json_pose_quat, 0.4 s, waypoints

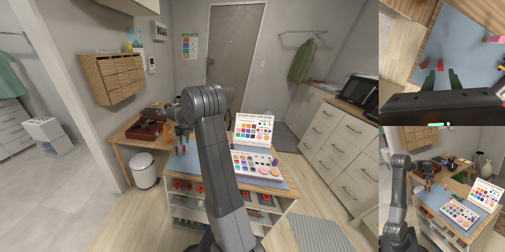R 410 459 118, 0 -1 -100, 84 -54 0, 34. Base. Camera -96 55 639, 69 50 -52, 58 -81 0
{"arm": {"position": [0.410, 0.459, 0.118], "rotation": [0.003, 0.878, 0.478, -0.003], "gripper": 0.034}, "base": [0.000, 0.000, 0.000]}

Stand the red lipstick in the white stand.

{"arm": {"position": [0.407, 0.462, 0.077], "rotation": [0.000, 0.880, 0.474, 0.002]}}
